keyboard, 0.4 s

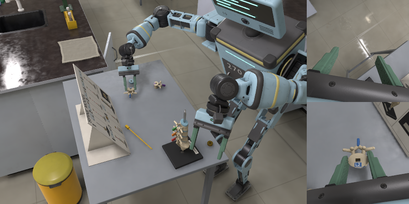R -146 1001 1208, 8 75 -66, -99 -1 -12, 39. L 149 729 569, -23 87 -45, -90 -1 44, 78. Base. Camera 1057, -2 67 74, 100 2 0

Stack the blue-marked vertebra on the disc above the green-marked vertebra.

R> d11 r60 s55 e9 x10
